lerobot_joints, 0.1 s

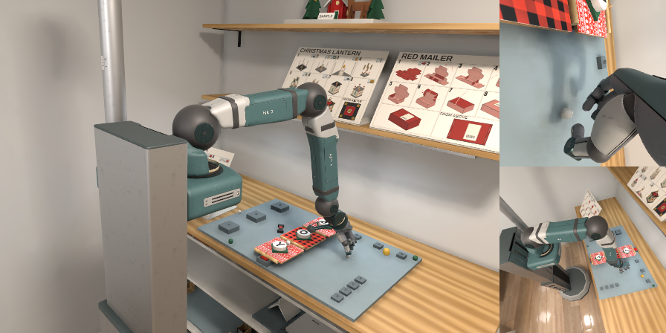R joints 16 73 95 -29 -49, 611 -178 915, 10 -50 -86, 93 35 -10, 14, tips 17 27 107, 17 68 108, 7 43 74. Torso joints 905. Base. Camera -484 -718 1582, 68 66 -30, 71 -70 5
{"j1.pos": 16.4, "j2.pos": 73.1, "j3.pos": 94.6, "j4.pos": -29.5, "j5.pos": -48.6, "grip.pos": 14, "thumb_x.pos": 17.0, "thumb_y.pos": 26.7, "thumb_z.pos": 106.5, "index_x.pos": 17.1, "index_y.pos": 67.6, "index_z.pos": 108.2, "middle_x.pos": 6.5, "middle_y.pos": 43.1, "middle_z.pos": 73.7, "t1.pos": 904.7, "forward.pos": 0.0, "left.pos": 0.0, "turn_left.pos": 0.0}

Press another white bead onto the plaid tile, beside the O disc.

{"j1.pos": 16.2, "j2.pos": 75.5, "j3.pos": 92.8, "j4.pos": -30.2, "j5.pos": -48.7, "grip.pos": 14, "thumb_x.pos": 17.0, "thumb_y.pos": 26.9, "thumb_z.pos": 106.5, "index_x.pos": 16.9, "index_y.pos": 67.6, "index_z.pos": 108.1, "middle_x.pos": 6.5, "middle_y.pos": 43.1, "middle_z.pos": 73.8, "t1.pos": 904.8, "forward.pos": 0.1, "left.pos": 0.0, "turn_left.pos": 0.0}
